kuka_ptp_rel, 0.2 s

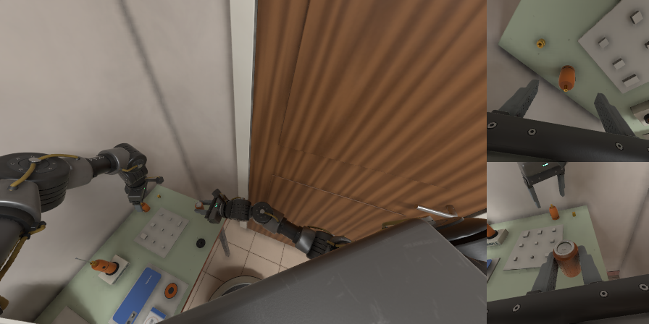R joints 11 11 -40 95 -23 -25 -162, 492 56 111, 53 75 -41, 82 -58 0, 31. L joints 82 14 -127 56 -63 2 -140, 619 307 93, 4 27 -96, -99 14 0, 88. Torso joints 860. Base. Camera 125 -25 774, 63 -21 -75, -31 -95 0

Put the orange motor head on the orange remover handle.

R: PTP_REL {A1 -0.01, A2 0.02, A3 0.01, A4 0.05, A5 -0.02, A6 -0.01, A7 0.02}
R: GRIP(0.3)
L: PTP_REL {A1 -0.54, A2 -0.22, A3 -0.25, A4 -0.95, A5 0.45, A6 0.18, A7 -0.41}
